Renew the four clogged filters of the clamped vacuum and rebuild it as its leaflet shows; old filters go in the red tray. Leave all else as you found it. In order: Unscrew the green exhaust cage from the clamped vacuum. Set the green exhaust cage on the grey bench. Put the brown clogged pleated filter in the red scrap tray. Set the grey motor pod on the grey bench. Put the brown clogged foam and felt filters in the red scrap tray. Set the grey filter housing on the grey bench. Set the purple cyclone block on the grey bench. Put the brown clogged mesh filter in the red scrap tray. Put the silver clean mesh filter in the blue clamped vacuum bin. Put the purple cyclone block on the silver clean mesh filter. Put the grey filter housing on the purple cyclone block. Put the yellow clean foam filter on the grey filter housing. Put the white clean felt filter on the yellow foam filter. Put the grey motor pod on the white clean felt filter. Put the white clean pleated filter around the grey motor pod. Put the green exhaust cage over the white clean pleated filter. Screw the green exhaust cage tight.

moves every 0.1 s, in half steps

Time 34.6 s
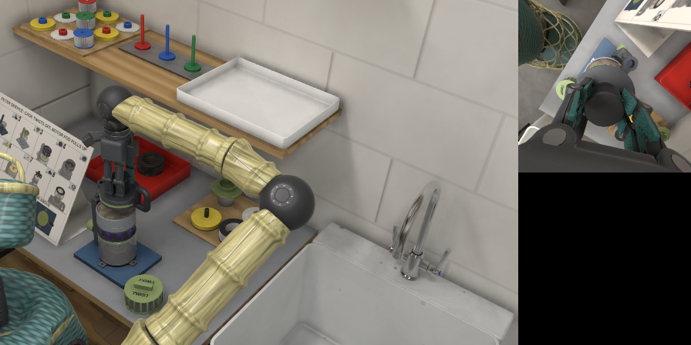C536 R437752570500600500526500597049e533706502

R593496492500516500500e553520451
R597516492500518498500e557526447
R589536489498518498500e555534451
R585552487498516498500e553538453
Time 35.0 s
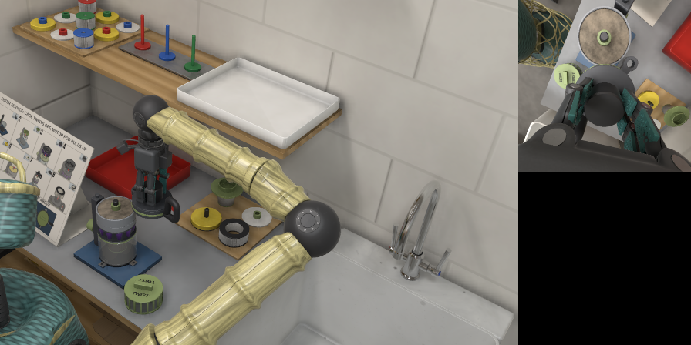C536 R458757568499600500538500592049e546712490

R581560485500516498500e553540453
R575564483500518500500e551542453
R571566478498518500500e547544453
R570566474498516498500e543544451
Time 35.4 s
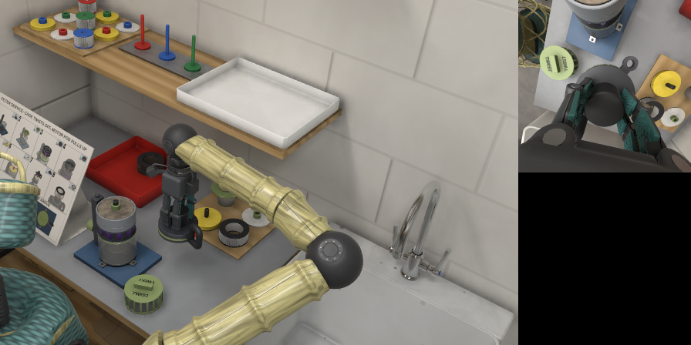C536 R475773563499600500550500586049e558722479

R568564470500516498500e541544446
R568566466500518498500e542546442
R566564464498518500500e540550442
R564564464498516500500
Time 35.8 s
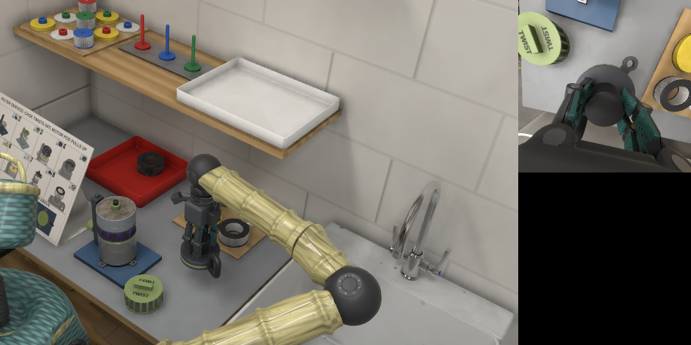C536 R488787557499600500560500580049e568734466

R564564462498516498500
R561562460500516498500
R548558467500514500500
R531546480498510500500e516536471
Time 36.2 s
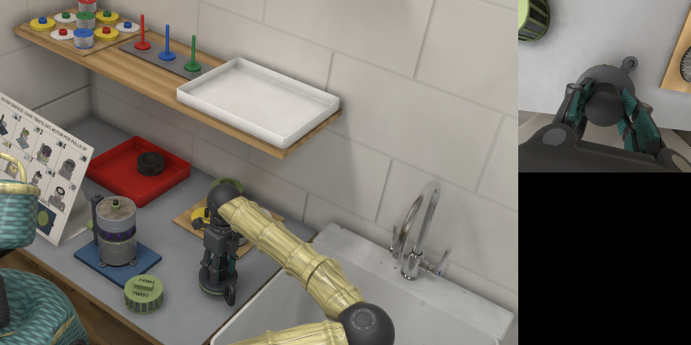C536 R503803548499600501570500571049e574744453

R513530491
R502512498
R498500500
R498498500
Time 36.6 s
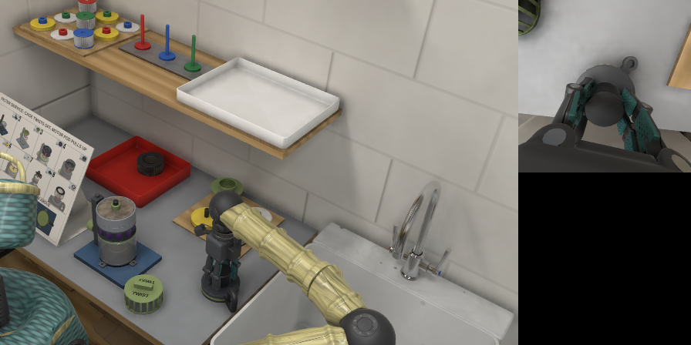C536 R504806548500600500571500571049e575747451

hold
hold
R500500500500502500522
hold
R498500500500500500500
